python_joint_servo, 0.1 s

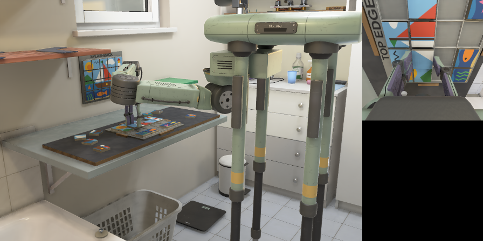R joints -52 98 82 114 -101 -93 37, 666 -49 54, 0 0 -100, -99 17 0, 46. Torso joints 618. Base. Camera -276 1239 490, 46 -85 -26, -88 -47 -2
arm.servo_j([-0.901, 1.712, 1.440, 1.991, -1.757, -1.631, 0.638])
arm.gripper.move(0.046)
torso.move(0.618)
base.move(0.000, 0.000, 0.000)

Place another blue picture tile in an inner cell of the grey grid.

arm.servo_j([-0.903, 1.708, 1.443, 1.997, -1.749, -1.627, 0.635])
arm.gripper.move(0.039)
